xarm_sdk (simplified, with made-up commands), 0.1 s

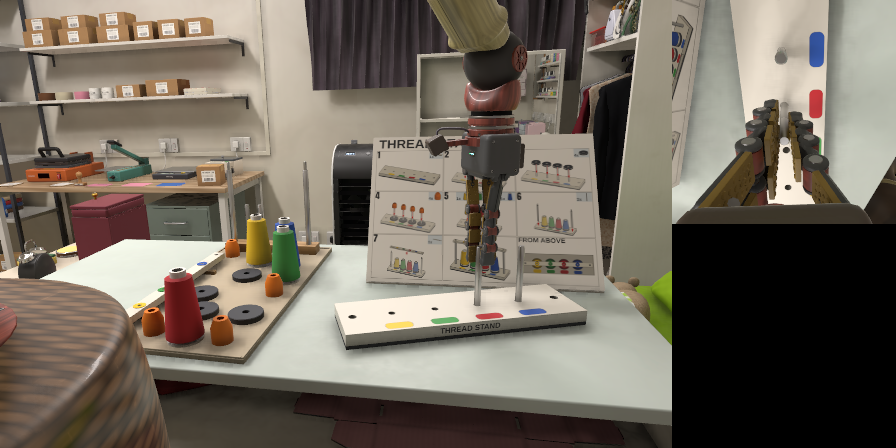R 553 -446 911, 0 0 -100, -95 -32 0, 8. Base. Camera -169 -351 1142, 95 18 -25, 17 -98 -3
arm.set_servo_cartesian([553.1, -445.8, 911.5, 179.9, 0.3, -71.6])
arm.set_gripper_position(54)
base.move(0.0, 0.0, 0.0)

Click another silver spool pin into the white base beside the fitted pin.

arm.set_servo_cartesian([551.9, -444.8, 900.6, 180.0, 0.3, -71.7])
arm.set_gripper_position(0)
